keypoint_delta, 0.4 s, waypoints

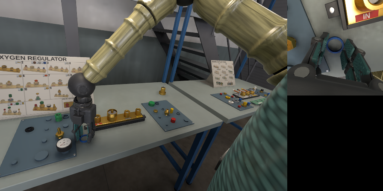R -192 431 418, -2 100 -1, 100 2 -8, 39. Camera 1334, 6 45 89, 99 -14 0

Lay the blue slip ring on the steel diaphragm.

R501500500476500502528500497
